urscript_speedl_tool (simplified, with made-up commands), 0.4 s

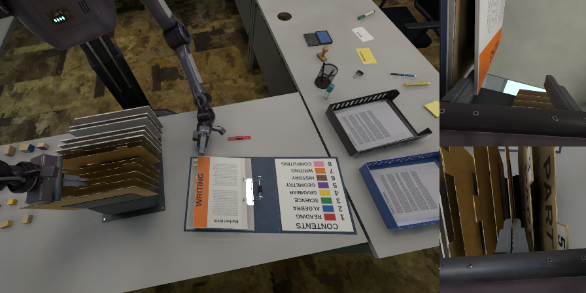R -422 554 180, 27 94 20, 17 16 -97, 1. L -123 796 363, -7 -2 -100, 21 -98 1, 97. Base. Camera 1616, -5 89 46, 100 5 0

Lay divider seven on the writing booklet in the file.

right: speedl(in_tool([0.057, -0.005, -0.137, 0.01, 0.09, 0.00]), a=5)
right: rq_move(255)
left: speedl(in_tool([-0.072, -0.013, -0.038, 0.07, -0.28, 0.00]), a=5)
left: rq_move(30)
set_base([0.000, 0.000, 0.000])
